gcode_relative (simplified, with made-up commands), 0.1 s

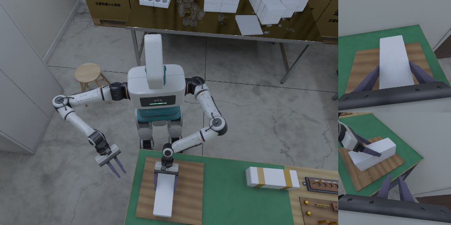R 491 -241 173, 54 37 -76, 57 -82 0, 27. L 581 1 90, 63 -13 -77, -20 -98 0, 101. Base. Camera 816 -1 1359, -51 5 -86, 9 100 0

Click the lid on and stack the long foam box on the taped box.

T2 G91 G1 X0.3 Y0.7 Z-1.9 A0.0 B0.0 C0.0 S93.2
